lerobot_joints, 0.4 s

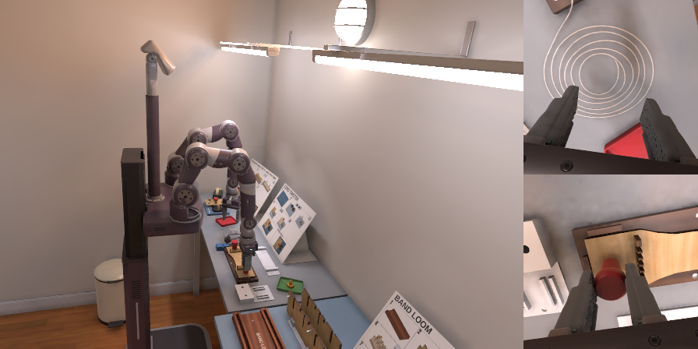R joints 8 16 67 91 -4 4 -5, 326 -227 67, 1 -1 -100, -1 100 -1, 33. L joints -3 36 26 118 -10 0 68, 343 175 100, 0 0 -100, -82 57 0, 68. Torso joints 818. Base. Camera -86 -1591 992, 30 90 -32, 95 -29 7
{"right_j1.pos": 8.0, "right_j2.pos": 16.2, "right_j3.pos": 67.4, "right_j4.pos": 91.4, "right_j5.pos": -3.6, "right_j6.pos": 4.2, "right_j7.pos": -5.2, "right_grip.pos": 35, "left_j1.pos": -2.8, "left_j2.pos": 35.7, "left_j3.pos": 26.1, "left_j4.pos": 118.5, "left_j5.pos": -10.0, "left_j6.pos": -0.2, "left_j7.pos": 68.1, "left_grip.pos": 73, "t1.pos": 818.3, "forward.pos": 0.0, "left.pos": 0.0, "turn_left.pos": 0.0}

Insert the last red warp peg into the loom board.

{"right_j1.pos": 8.1, "right_j2.pos": 19.2, "right_j3.pos": 68.2, "right_j4.pos": 88.7, "right_j5.pos": -4.3, "right_j6.pos": 3.2, "right_j7.pos": -4.6, "right_grip.pos": 0, "left_j1.pos": -2.9, "left_j2.pos": 35.9, "left_j3.pos": 25.8, "left_j4.pos": 118.4, "left_j5.pos": -9.9, "left_j6.pos": 0.1, "left_j7.pos": 68.1, "left_grip.pos": 73, "t1.pos": 817.6, "forward.pos": 0.1, "left.pos": 0.0, "turn_left.pos": 0.0}
